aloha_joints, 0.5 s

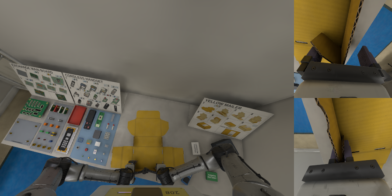R joints 20 28 -118 106 2 -65 26, 29 -76 31, 1 15 -99, 100 -2 0, 10. L joints 9 34 -104 107 -1 -63 11, 26 97 31, 0 -16 -99, -100 1 0, 94. Torso joints 597. Base. Head 0 69. Camera 216 0 921, 36 0 -93, 0 -100 0
[0.160, 0.593, -1.818, 1.873, -0.013, -1.105, 0.197, 1.00, 0.346, 0.481, -2.058, 1.855, 0.027, -1.139, 0.449, 0.11, 0.597, 0.000, 0.000, 0.000, 0.001, 1.199]

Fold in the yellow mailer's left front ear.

[0.159, 0.526, -1.800, 1.846, 0.012, -1.144, 0.184, 0.43, 0.348, 0.480, -2.059, 1.855, 0.030, -1.139, 0.446, 0.08, 0.597, 0.000, 0.000, 0.000, 0.003, 1.197]
